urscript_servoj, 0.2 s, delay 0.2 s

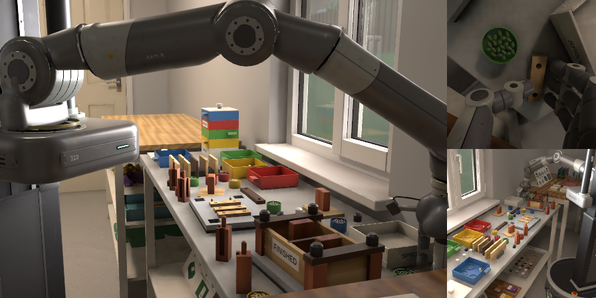R joints -15 74 16 50 -24 63 -88, 737 320 783, -1 18 -98, -8 98 18, 22, tips 0 7 164, 30 52 178, 0 52 178, -30 52 179. Torso joints 778. Base. Camera 752 -580 1176, -47 87 -18, 88 47 0
servoj([-0.2578, 1.2924, 0.2853, 0.8780, -0.4258, 1.0973, -1.5438])
rq_move(219)
set_thumb([0.000, 0.007, 0.164])
set_index([0.030, 0.052, 0.178])
set_middle([0.000, 0.052, 0.178])
set_ring([-0.030, 0.052, 0.179])
set_torso([0.778])
set_base([0.000, 0.000, 0.0000])

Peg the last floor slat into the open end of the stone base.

servoj([-0.2594, 1.3070, 0.2849, 0.8698, -0.4247, 1.0873, -1.5413])
set_index([0.030, 0.053, 0.178])
set_middle([0.000, 0.053, 0.178])
set_base([0.000, 0.000, 0.0001])
